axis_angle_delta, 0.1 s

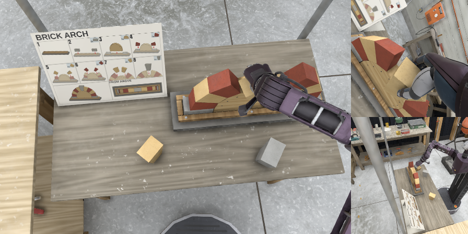R 585 -87 1070, 6 -29 -96, 93 36 -5, 49, tips 13 8 105, 18 69 105, 4 69 105, -10 69 102, -23 75 92. Base. Camera 218 129 1873, 32 1 -95, 2 -100 0

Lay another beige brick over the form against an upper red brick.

position: 3.0 0.5 -0.4; rotation: -0.16 -0.22 -0.96 8.8; gripper: 3.4; thumb: 0.1 4.4 -1.6; index: -0.1 -2.6 -0.6; middle: 0.0 -1.4 -0.3; ring: 0.0 -0.7 -0.1; little: 0.0 -0.1 0.1
base: 0.0 0.0 0.0
